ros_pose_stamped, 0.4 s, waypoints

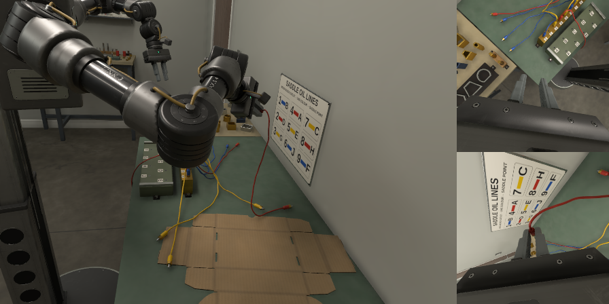R 624 -235 1212, 75 36 -56, -36 -48 -80, 11. L 444 324 1183, 14 -38 -91, -94 -34 0, 27. Base. Camera 166 -995 1496, 39 81 -44, 91 -40 9
right_pose: {position: {x: 0.6240, y: -0.2347, z: 1.2121}, orientation: {x: -0.806, y: 0.361, z: -0.304, w: 0.357}}
right_gripper: {position: 0.0108}
left_pose: {position: {x: 0.4440, y: 0.3237, z: 1.1833}, orientation: {x: 0.800, y: -0.562, z: 0.172, w: 0.118}}
left_gripper: {position: 0.0272}
base: {forward: 0.0000, left: 0.0000, turn_left: 0.000}

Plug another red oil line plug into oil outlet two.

right_pose: {position: {x: 0.5954, y: -0.0897, z: 1.1640}, orientation: {x: -0.842, y: 0.159, z: -0.425, w: 0.291}}
right_gripper: {position: 0.0000}
left_pose: {position: {x: 0.4436, y: 0.3235, z: 1.1835}, orientation: {x: 0.800, y: -0.562, z: 0.172, w: 0.118}}
